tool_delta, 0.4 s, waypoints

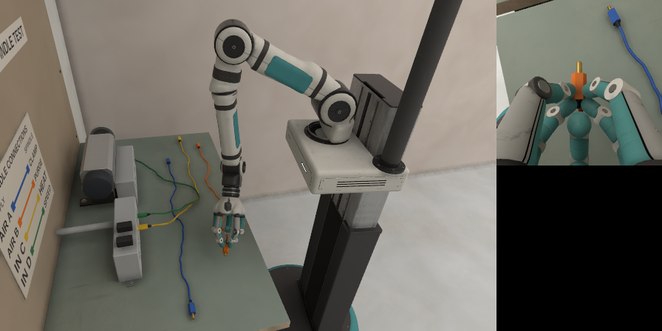R -14 823 763, -3 75 -66, -55 54 64, 18, tips 0 -20 147, 19 -6 147, 7 7 144, 12 -17 93, -9 -5 144. Base. Camera 904, 4 56 83, 100 -7 0

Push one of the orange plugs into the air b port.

R556541484474527544485t500500500i500500500m490492492r500500501l511506492 B500500500
